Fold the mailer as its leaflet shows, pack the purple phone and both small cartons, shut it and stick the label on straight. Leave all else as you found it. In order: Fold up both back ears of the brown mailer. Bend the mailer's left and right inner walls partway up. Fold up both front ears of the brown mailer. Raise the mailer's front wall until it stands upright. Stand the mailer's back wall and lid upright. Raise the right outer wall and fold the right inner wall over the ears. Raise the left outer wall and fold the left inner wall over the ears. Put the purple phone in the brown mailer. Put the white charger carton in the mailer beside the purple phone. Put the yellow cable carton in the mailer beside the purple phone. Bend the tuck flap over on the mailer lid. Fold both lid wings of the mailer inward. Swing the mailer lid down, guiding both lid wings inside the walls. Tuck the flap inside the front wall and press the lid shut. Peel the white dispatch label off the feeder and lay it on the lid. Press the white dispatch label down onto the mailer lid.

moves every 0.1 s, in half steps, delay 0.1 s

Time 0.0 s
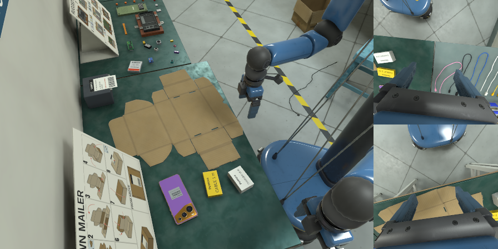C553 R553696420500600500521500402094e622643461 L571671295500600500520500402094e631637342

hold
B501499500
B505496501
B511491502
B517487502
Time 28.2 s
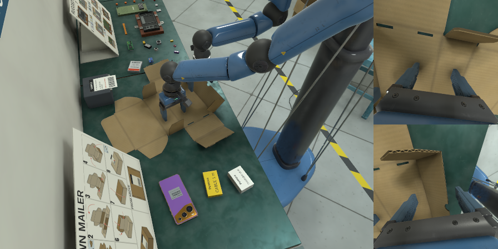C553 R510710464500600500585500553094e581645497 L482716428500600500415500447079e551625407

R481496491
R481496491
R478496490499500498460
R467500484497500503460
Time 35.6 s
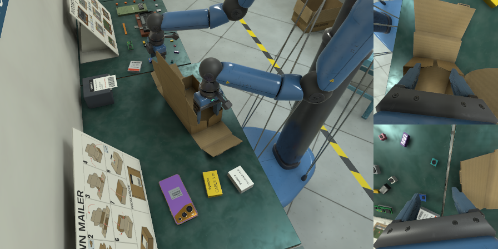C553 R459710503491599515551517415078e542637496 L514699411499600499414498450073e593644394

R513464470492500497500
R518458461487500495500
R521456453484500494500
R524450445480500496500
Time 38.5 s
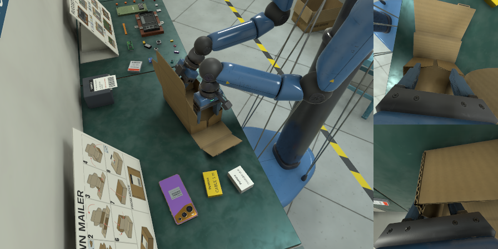C553 R480710458446582479551511415043e584644498 L514699411498600500414499450073e593644394

R495508502500500500461
R495508504
R496506502501500502500
R496506502
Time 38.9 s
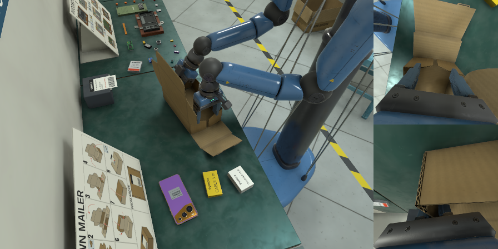C553 R480711458447582478551511415016e583644498 L514699411498600500413498450073e593644394

hold
hold
R496512502504502505508
R495518502
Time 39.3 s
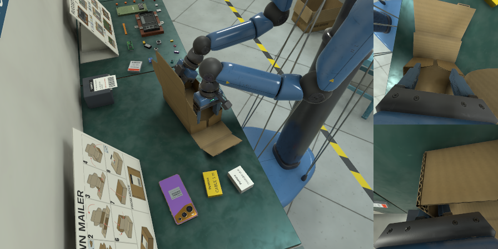C553 R480711458448582477552509415015e583644498 L514699411498600500413498450073e593644394

R495526504
R495532504
R495536504503502503508
R495540504505500502508
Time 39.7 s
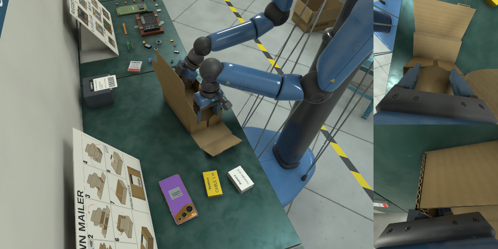C553 R480711458447581477551510415017e583644498 L514699411498600500413498450073e592644394

R495542504503500503508
R495542504501500502508
R495542504
hold
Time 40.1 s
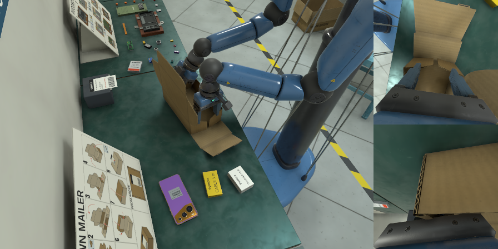C553 R480713459447582479551511415018e582644497 L514699410498600500413499450072e592644394

hold
R495530502 L495516504498500496505
R496520502 L494514507
R496518502 L494504507
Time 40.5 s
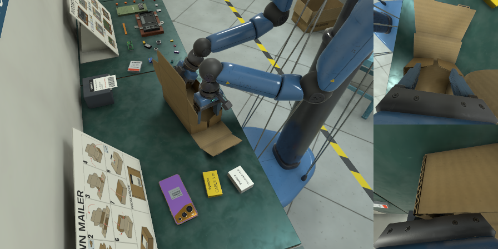C553 R480713459447582479551511415018e582645497 L514699411499600500414499450072e592644394

L500494504
L512472501502492499500
L528454494500480500500
L550466475500460500500
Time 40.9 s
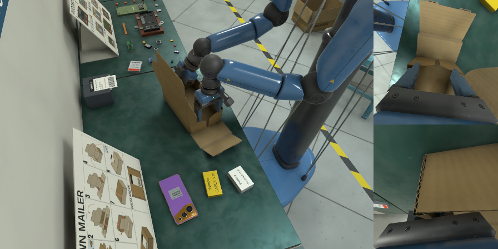C553 R480713459447583479551511415018e583645498 L516695411500600500416500446077e593644394

L564488458500444500500
L563498445499438498500
L554502440499436498500
L537504437496434500500
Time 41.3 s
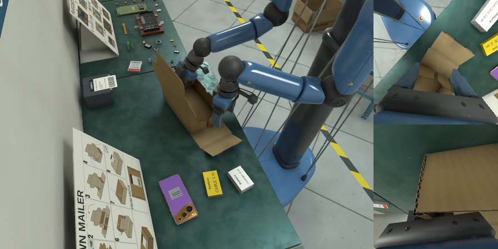C553 R480713459447583479551511415018e583645498 L530691401500600500445500417077e607645391

L522506433491430500500
L514508430488430499500
L512508429490432498500
L512508429491434500500
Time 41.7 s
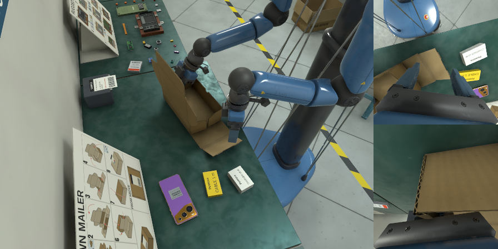C553 R480713459447583479551511415018e583644498 L536692388501600495488495401077e614644392

L512510429489436500500
L512524431488436499500
L511540438488442497500
L508554459489464496500
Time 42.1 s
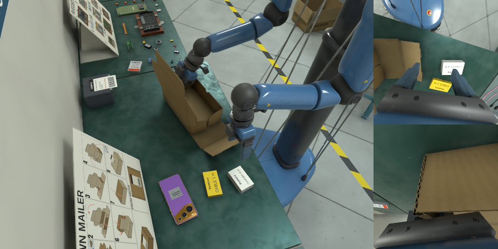C553 R480713459448583479551511415018e583644498 L540696371506599489542487410077e615644393

L502558481492488497500
L499538494
hold
hold
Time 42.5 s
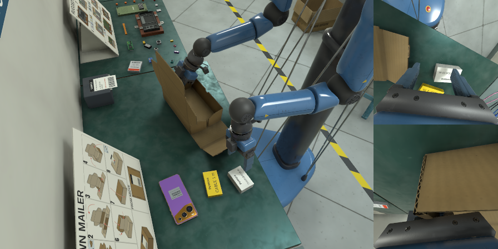C553 R480713459448583479551511415018e583644498 L542706367509598485551483416077e614644394

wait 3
L495500502
L493500503
hold
hold
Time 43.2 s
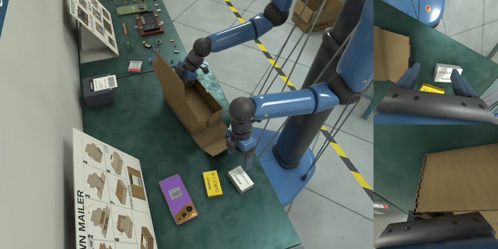C553 R480713459448583479551511415018e583644498 L541705367509598485551483416077e613644393

hold
L495520504
L492534510
L489522518
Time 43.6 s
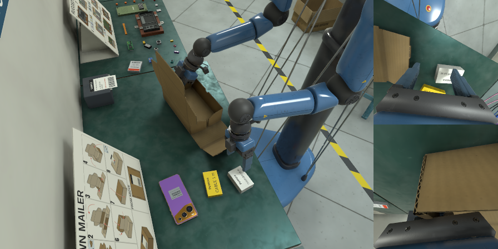C553 R480713459448583479551511415018e583644498 L541708368509598485551483416077e613644393

L486500522
L485478524503500503500
L480464529509500505500
L475458538510500508500
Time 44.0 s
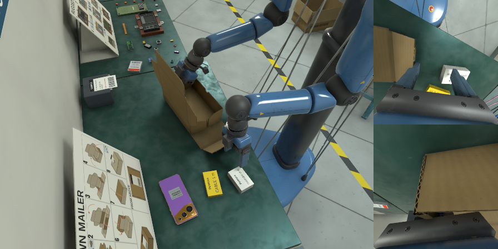C553 R480713459448583479551511415018e583644498 L538706372507599487551485415077e612644393

L470454545512500512500
L464448551511500515500
L458444558508500518500
L451448566502500519500
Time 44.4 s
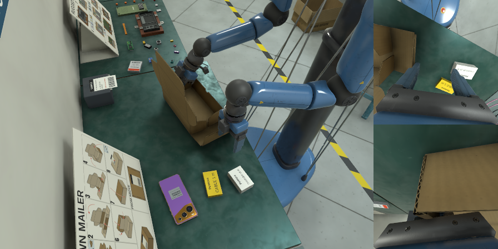C553 R480713459448583479551511415018e583644498 L532695382497600494552496415077e612644392

L445458573494500520500
L442470575488500523500
L442482575488500523500
L444500574488500523500
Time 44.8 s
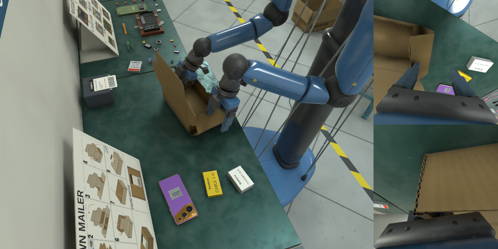C553 R480713459447583480551511414018e583644498 L521687398481598488552500415077e609644391

L446518569487500524500
L456538553487500524500
L467554535487500524500
L480560514488502521500
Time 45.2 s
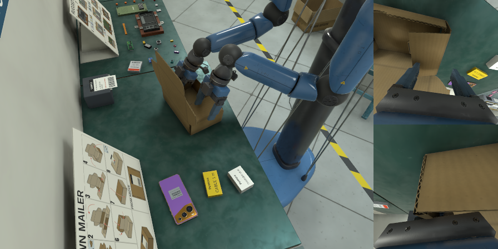C553 R480713459447583480551511414018e583644498 L511692411465591478552500415077e604645392

L490558498486502517500
L498554490481500511500
L499548487480500505500
L502540486484500499500
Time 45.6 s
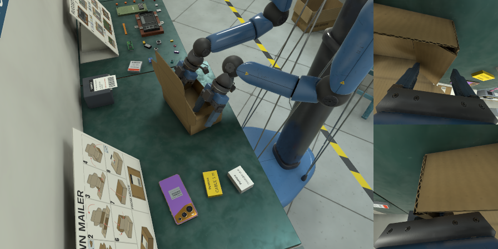C553 R480713459447583480551511414018e583644498 L509703411454583467552495415077e605645392

L506534484489500496500
L504520489494500496500
L500508496
hold
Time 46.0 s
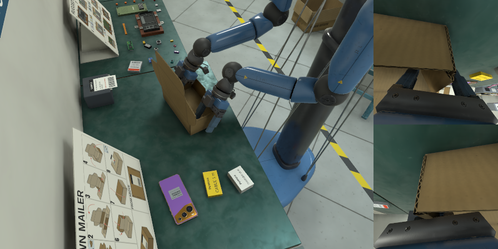C553 R480713459447583480551511414018e583644498 L510709408455581462552488415077e604645392

hold
L497504499501500497460
L497506499501500497460
L496506500500500500460
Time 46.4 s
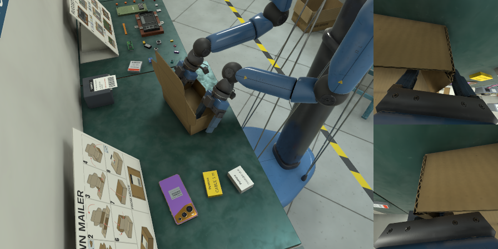C553 R480713459447583480551511414018e583644498 L510709408456581462552488415078e604645392

L496508502
L496508502
L498508496499500498460
L499508494497500499460
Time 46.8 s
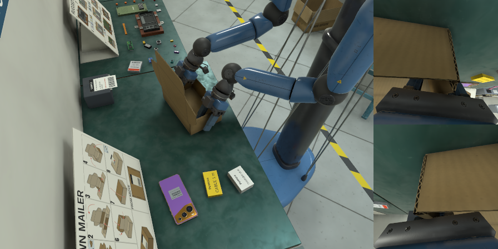C553 R480713459448583479551511415018e583644498 L510710409456581463551489415052e603645393

L501508493497500499461
hold
hold
L497506497498500501500
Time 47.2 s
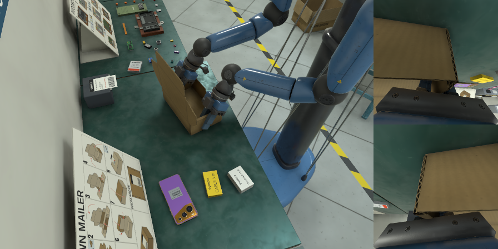C553 R480713459447583479551511415018e583644498 L511711408456582463551489415017e603645393

hold
hold
hold
L497510497492498497508
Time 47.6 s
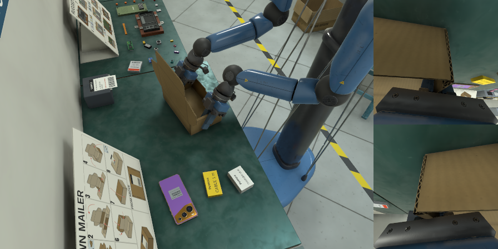C553 R480713459448583479551511415018e582644497 L511711408455582465551491414015e605645392

L497516497
L497524497
L498530496
L498534495492498497508
L498538495495498498508
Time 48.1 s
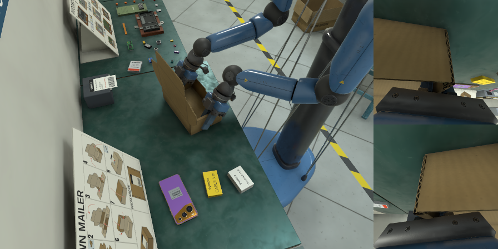C553 R480713459448583479551511415018e582644497 L511712408455582464551490415017e604644392

L498538495494500501508
L498538495
L495534494493502503508
L495534494
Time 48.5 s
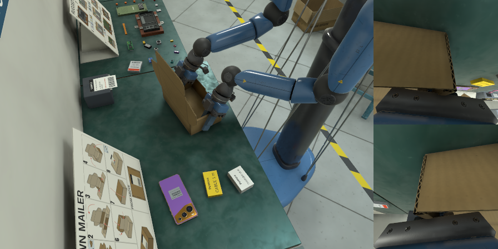C553 R480713459448583479551511415018e582644497 L511713408458583464552490415018e603644393

hold
hold
hold
hold
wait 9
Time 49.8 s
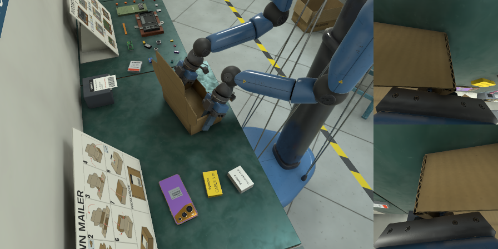C553 R480713459448583479551511415018e582644497 L511713408458584465551490414018e603645393

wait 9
R496516502500500504532 L495530494490500507540
R495510502 L493516494492500506540
R495504502 L494500496492500506540
R495500502 L492494497491500509540
R495496502 L493490499493500508540
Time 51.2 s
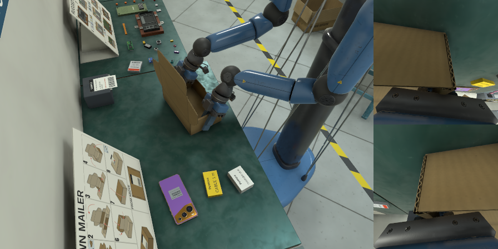C553 R480713459448583480551511415018e583645498 L511713408459584465551489415021e603645393

R498486501499498503500 L497484499497500503540
R502472499497500499500 L498470501501500502540
R511454506 L510456507501500502530
R522438514 L522442510501498502500
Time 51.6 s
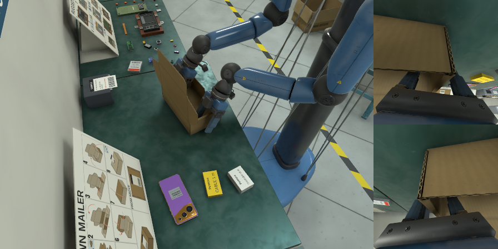C553 R479710459447582479551511415050e584645498 L510710408457583463551489415071e604645392

R526424528499498498500 L536426508503494501500
R522420543497498493500 L550422499506484499500
R500438568493498484500 L559450475516464497500
R478462587490498474500 L560484449524448496500
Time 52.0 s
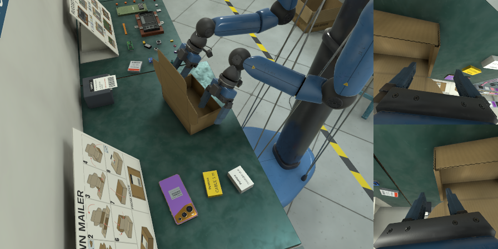C553 R484693465450584478552508415050e590644499 L518693410459583463556492418094e610644389

R465476597489496470500 L550502431526440495500
R464478595489496470500 L535506427524440496500
R471480581490496474500 L506510421524442496500
R478486563494498481500 L476514414524444496500
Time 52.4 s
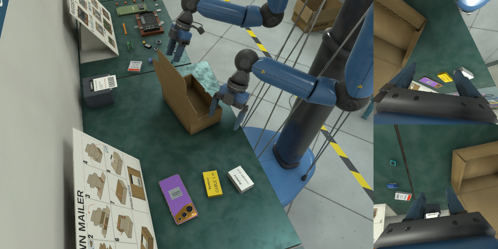C553 R478686485468590469554490416050e575645496 L529692396476591467585503447094e617644387

R490492535498500490500 L452516414521450497500
R497498512498500496500 L435516415519456498500
L427516417517460499500
L425516418516462497500
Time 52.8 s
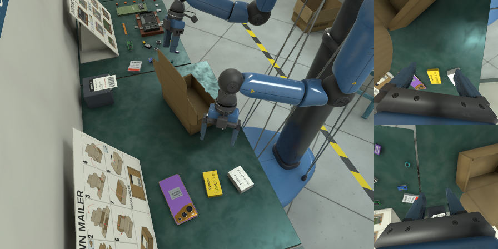C553 R475684493477591466553483417050e566644498 L522694380488596475598507480094e606645392

L424516420516462497500
L424516420516462497500
L426516419517462499500
L429516420515464500500
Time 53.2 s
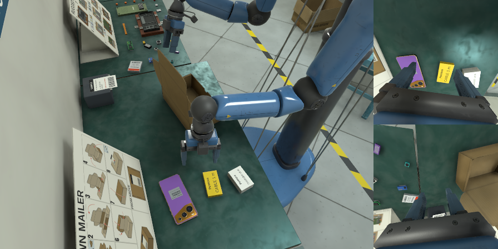C553 R475684493477591466554483417050e566644498 L504699359497599488599505515094e584642386

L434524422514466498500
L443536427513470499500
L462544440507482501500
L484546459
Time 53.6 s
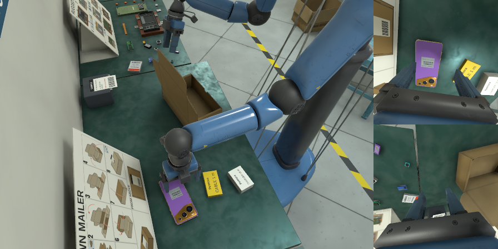C553 R475684493477591466554483417050e566644498 L490704342501600499591500541094e563632373

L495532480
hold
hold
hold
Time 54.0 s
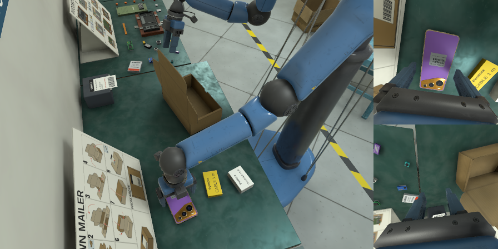C553 R475684493477591466554483417050e566644498 L488711336500600500590500543094e557627369

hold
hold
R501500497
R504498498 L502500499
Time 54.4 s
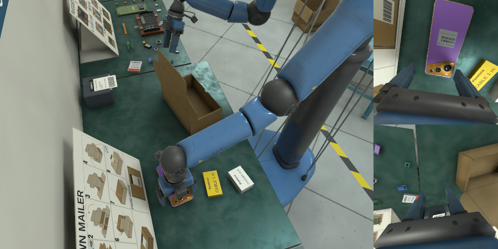C553 R475684493477591466554483417050e566644498 L488711336500600500590500543094e557628369

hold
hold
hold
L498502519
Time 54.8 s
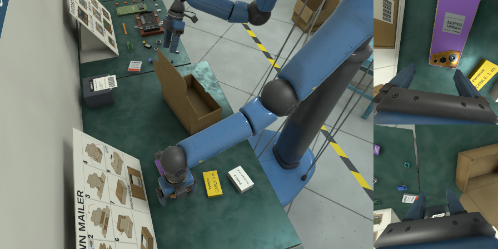C553 R475684493477591466554483417050e566644498 L489711336500600500590500543094e557628369

L491502539
L489504549
L489504553
L490504555
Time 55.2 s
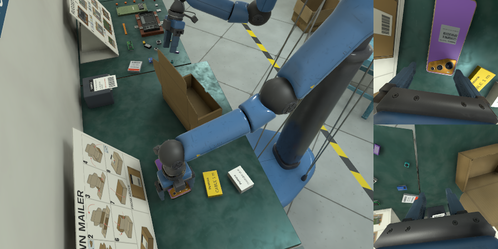C553 R475684493477591466553483417050e566644498 L487711341500600500590500543094e557629372

L487504554
L487506550
L490510542
L494518525
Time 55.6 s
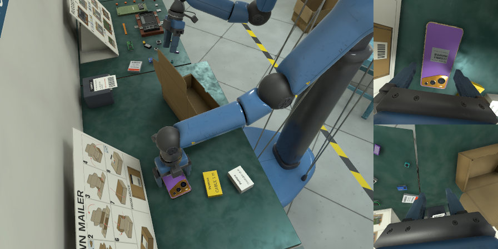C553 R475684493477591466553483417050e566644498 L484713353500600500590500543094e557629377

L498524510
L501516502
hold
hold
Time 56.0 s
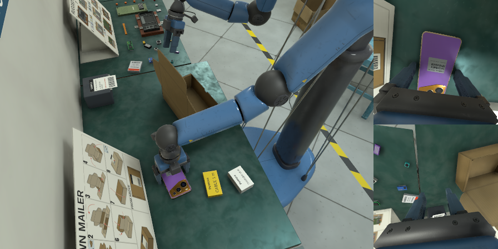C553 R475684493477591466554483417050e566644498 L483717358500600500590500543094e555628378

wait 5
L502500499500500500477
hold
hold
hold
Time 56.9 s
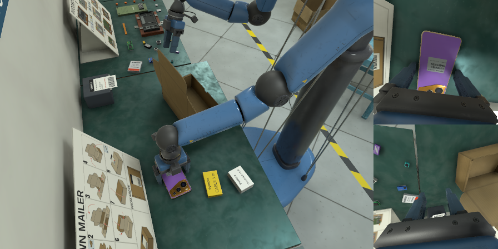C553 R475684493477591466554483417050e566644498 L483717358500600500590500543094e555628378

hold
hold
hold
hold
L500482500500500500490
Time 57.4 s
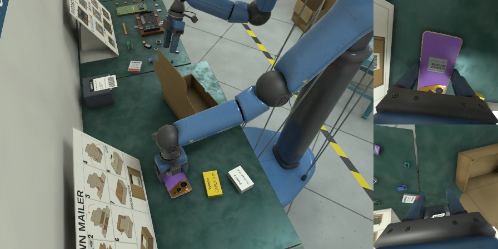C553 R475684493477591466554483417050e566644498 L483717358500600500590500543078e555628378

L500454500
L512432503
L543424511500498500500
L570434519500496500500
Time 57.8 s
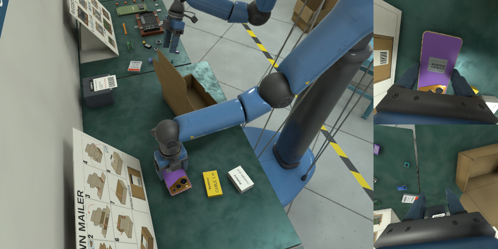C553 R475684493477591466553483417050e566644498 L483711358499600500590501543078e560632379

L590456523
L600474527501496497500
L605480527501494497500
L603480532
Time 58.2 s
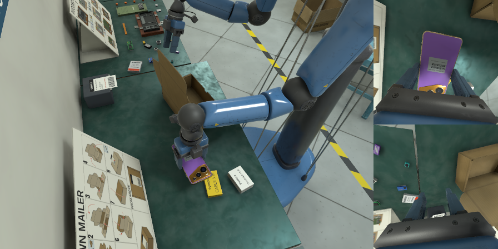C553 R475684493477591466554483417050e566644498 L502698363500600500589500545077e580641385

L598480541500496500500
L591480555500494500500
L581482571
L561484586499498498500
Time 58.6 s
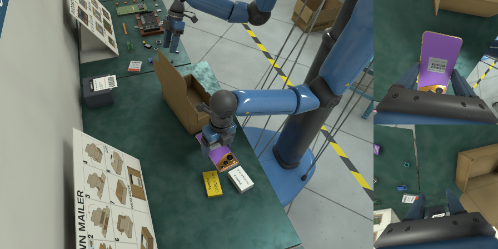C553 R475684493477591466554483417050e566644498 L523694373499600500587501549077e601645391

L538486597501496497500
L506490600
L476496601
L452498598
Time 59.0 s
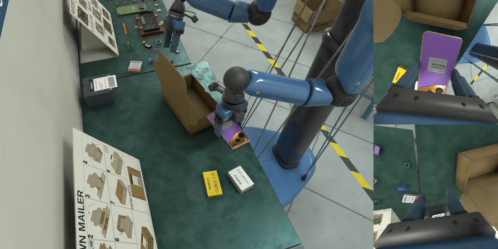C553 R475684493477591466554483417050e566644498 L532691393500600500586500551077e610644391

L440500595501498502500
R500500500 L435500593
L437498593
L437498593
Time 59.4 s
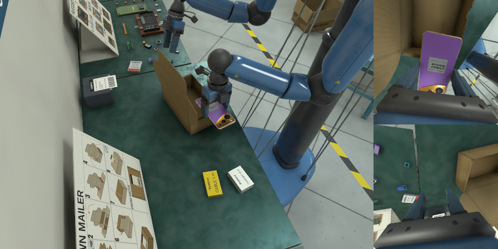C553 R475684493477591466553483417050e566644498 L522691411500600499586500551077e596644394

L437498593
L440504585
L448514565
L464516541
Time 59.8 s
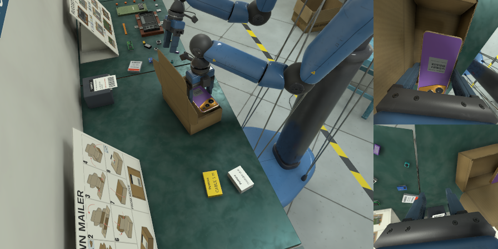C553 R475684493477591466553483417050e566644498 L506692432500600499586500551077e580640402

L481508517
hold
L500496500
hold
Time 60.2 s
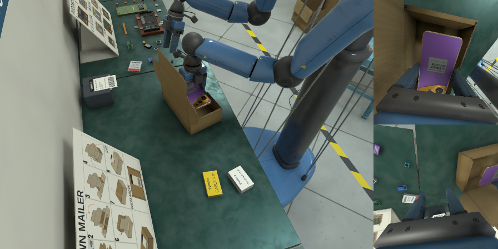C553 R475684493477591466553483417050e566644498 L501694437500600500586500551077e574638405

L500508500
L498530501
L498550501
L498566501
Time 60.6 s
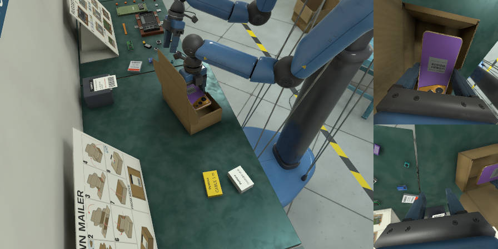C553 R475684493477591466553483417050e566644498 L501698437500600500586500551077e574638405

L500568500
L500556500
L500538500
L500524500
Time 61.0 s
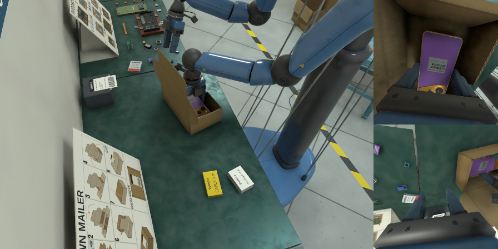C553 R475684493477591466553483417050e566644498 L501711437500600500586500551077e572637406

L500514500
L500506500
hold
L502498499
